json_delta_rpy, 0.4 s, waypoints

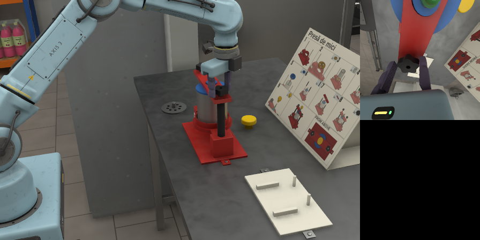R 659 166 208, 0 0 -100, 86 50 0, 50. Base. Camera 309 -951 736, 17 87 -47, 97 -22 -5

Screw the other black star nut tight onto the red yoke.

{"arm": {"position": {"x": -18.3, "y": 11.2, "z": -0.2}, "rotation": {"roll": 0.0, "pitch": 0.0, "yaw": 54.4}}, "base": {"forward": 0.0, "left": 0.4, "turn_left": 0.0}}
